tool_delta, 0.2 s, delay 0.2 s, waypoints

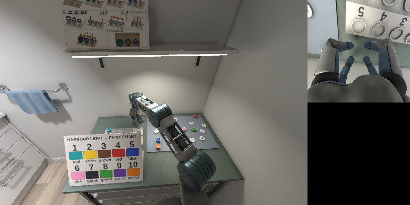R -142 677 669, -5 99 15, -86 -12 50, 47, tips 0 -33 157, 33 0 157, 0 33 157, -33 0 157. Base. Camera 1565, 0 59 81, 100 0 0

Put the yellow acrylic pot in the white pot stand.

R421435504505502511501t500500500i501500500m500501500r500500500 B500500500
